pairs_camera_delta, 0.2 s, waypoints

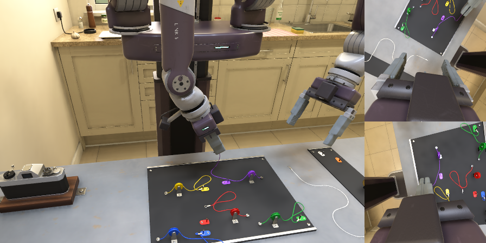R 95 68 619, 46 72 52, 15 51 -85, 2. L 317 21 586, -42 87 25, -49 -45 75, 94. Base. Camera 454, 1 -86 -52

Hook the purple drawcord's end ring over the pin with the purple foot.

R: position x=+24 y=+31 z=-10 rotation rx=-0.1 ry=+0.5 rz=-0.8 grip=-2 | L: position x=+0 y=+1 z=-1 rotation rx=+0.0 ry=+0.0 rz=+0.1 | base forward=+0 left=+0 turn_left=+0.0
